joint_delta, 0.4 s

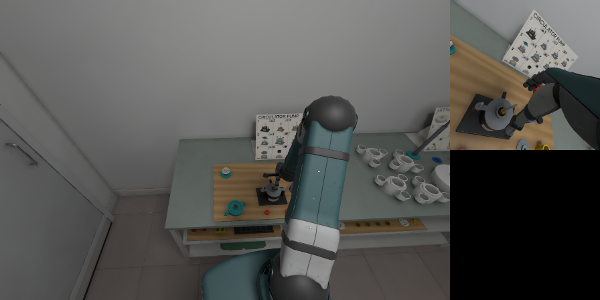R joints 26 43 124 -24 0, 506 -200 947, 0 0 -100, 90 -44 0, 91, tips 15 -7 124, 23 99 126, 6 100 125. Torso joints 787. Camera 18 158 1739, 67 -12 -73, -18 -98 0

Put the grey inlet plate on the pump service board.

R500541484475500470t500513500i500480499m500481500
